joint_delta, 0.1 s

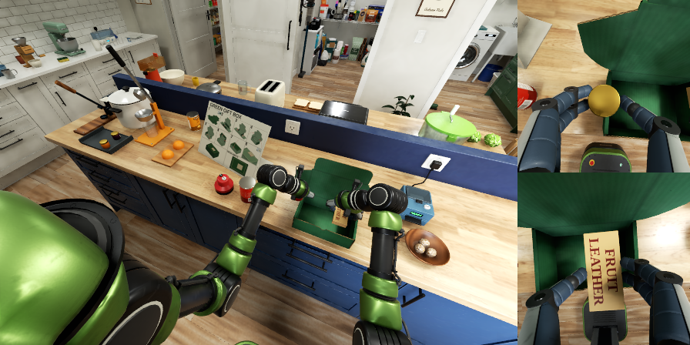R joints -11 23 99 36 -93 103, 646 -54 1063, 37 1 -93, 3 -100 0, 45, tips 0 -31 145, 12 31 146, -12 31 146. L joints -4 16 106 37 -85 91, 663 119 1066, 57 1 -82, 2 -100 0, 36, tips 0 28 145, 12 -24 146, -12 -25 147. Torso joints 709. Base. Head 25 45. Camera 110 35 1717, 64 30 -71, 42 -91 0

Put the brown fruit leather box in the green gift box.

R500507404498580452485t500509498i500493499m500493499 L500500501500500501485t500493498i500506498m500508498 B500500500 E499500
